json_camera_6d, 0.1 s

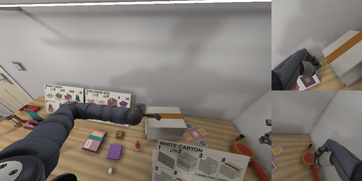R 672 265 477, -1 71 70, 80 -41 43, 0, tips 15 40 125, 21 51 126, 4 54 126, -13 57 121, -27 58 109. L 45 162 594, 13 66 74, -14 75 -65, 0, tips 14 -49 121, 22 -47 124, 5 -50 125, -13 -51 122, -28 -53 110. Base. Camera 1567, 0 -78 -63
{"right": {"position": [0.672, 0.265, 0.477], "rotation": [-0.599, -0.568, 0.565, 0.800, -0.415, 0.433], "gripper": 0.000, "thumb": [0.015, 0.040, 0.125], "index": [0.021, 0.051, 0.126], "middle": [0.004, 0.054, 0.126], "ring": [-0.013, 0.057, 0.121], "little": [-0.027, 0.058, 0.109]}, "left": {"position": [0.045, 0.162, 0.594], "rotation": [0.982, 0.019, -0.186, -0.137, 0.748, -0.650], "gripper": 0.000, "thumb": [0.014, -0.049, 0.121], "index": [0.022, -0.047, 0.124], "middle": [0.005, -0.050, 0.125], "ring": [-0.013, -0.051, 0.122], "little": [-0.028, -0.053, 0.110]}, "base": [0.000, 0.000, 0.000]}

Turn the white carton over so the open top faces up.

{"right": {"position": [0.642, 0.233, 0.508], "rotation": [-0.707, -0.488, 0.512, 0.708, -0.488, 0.511], "gripper": 0.000, "thumb": [0.016, 0.051, 0.121], "index": [0.021, 0.046, 0.124], "middle": [0.004, 0.052, 0.124], "ring": [-0.013, 0.051, 0.121], "little": [-0.027, 0.053, 0.109]}, "left": {"position": [0.044, 0.162, 0.598], "rotation": [0.983, -0.005, -0.183, -0.117, 0.751, -0.650], "gripper": 0.000, "thumb": [0.019, -0.076, 0.105], "index": [0.019, -0.031, 0.116], "middle": [0.005, -0.041, 0.120], "ring": [-0.013, -0.051, 0.121], "little": [-0.028, -0.053, 0.110]}, "base": [0.000, 0.000, 0.000]}
